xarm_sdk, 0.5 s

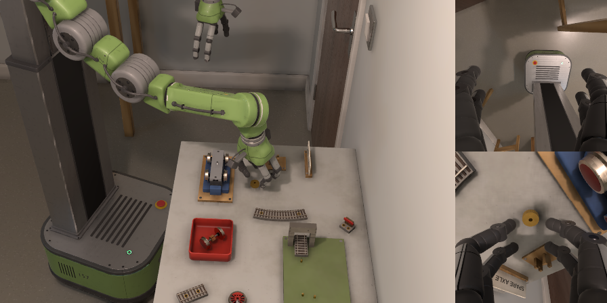R 636 -180 33, 7 19 -98, -93 37 0, 38, tips 18 -27 147, 18 27 147, -18 27 147, -18 -27 147. L 350 169 160, 0 0 -100, 0 -100 0, 126, tips 18 74 147, 18 -74 147, -18 -74 147, -18 74 147. Base. Camera 982 -1266 1148, -28 69 -67, 93 38 1
right.set_servo_cartesian([636.0, -180.1, 33.0, 179.7, 12.0, -112.1])
right.set_gripper_position(255)
right.move_thumb(18.2, -27.0, 146.8)
right.move_index(18.4, 26.8, 146.6)
right.move_middle(-18.4, 26.7, 146.5)
right.move_ring(-18.4, -26.6, 146.5)
left.set_servo_cartesian([350.2, 168.9, 160.0, -180.0, 0.1, 0.0])
left.set_gripper_position(850)
left.move_thumb(18.4, 74.0, 146.6)
left.move_index(18.4, -74.1, 146.5)
left.move_middle(-18.4, -74.1, 146.5)
left.move_ring(-18.4, 74.1, 146.5)
base.move(0.0, 0.0, 0.0)

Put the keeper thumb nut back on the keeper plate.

right.set_servo_cartesian([636.2, -179.9, 19.2, 179.8, 12.0, -112.1])
right.set_gripper_position(256)
right.move_index(18.4, 26.7, 146.7)
right.move_middle(-18.4, 26.8, 146.6)
right.move_ring(-18.4, -26.2, 147.0)
left.set_servo_cartesian([350.2, 168.9, 159.9, -180.0, 0.0, 0.0])
base.move(0.1, 0.2, 0.0)
